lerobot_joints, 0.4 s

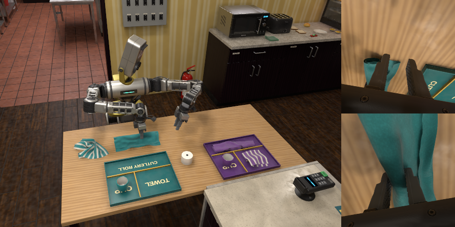R joints 106 11 -99 95 -76 82 -8, 402 22 42, 2 0 -100, 100 0 2, 23. L joints 105 57 -89 94 113 -91 -51, 455 243 117, 0 -31 -95, 100 0 0, 28. Torso joints 290. Base. Camera 1707 -229 1178, -77 26 -58, 29 95 4
{"right_j1.pos": 105.8, "right_j2.pos": 10.9, "right_j3.pos": -99.1, "right_j4.pos": 94.7, "right_j5.pos": -76.2, "right_j6.pos": 82.5, "right_j7.pos": -8.3, "right_grip.pos": 21, "left_j1.pos": 105.0, "left_j2.pos": 57.5, "left_j3.pos": -89.4, "left_j4.pos": 93.9, "left_j5.pos": 113.4, "left_j6.pos": -91.5, "left_j7.pos": -51.0, "left_grip.pos": 25, "t1.pos": 289.6, "forward.pos": 0.0, "left.pos": 0.0, "turn_left.pos": 0.0}

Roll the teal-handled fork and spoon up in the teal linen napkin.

{"right_j1.pos": 110.0, "right_j2.pos": 11.8, "right_j3.pos": -97.5, "right_j4.pos": 94.0, "right_j5.pos": -77.4, "right_j6.pos": 84.6, "right_j7.pos": -9.3, "right_grip.pos": 19, "left_j1.pos": 105.0, "left_j2.pos": 57.5, "left_j3.pos": -89.4, "left_j4.pos": 93.9, "left_j5.pos": 113.4, "left_j6.pos": -91.5, "left_j7.pos": -51.0, "left_grip.pos": 25, "t1.pos": 289.6, "forward.pos": 0.0, "left.pos": 0.0, "turn_left.pos": 0.0}
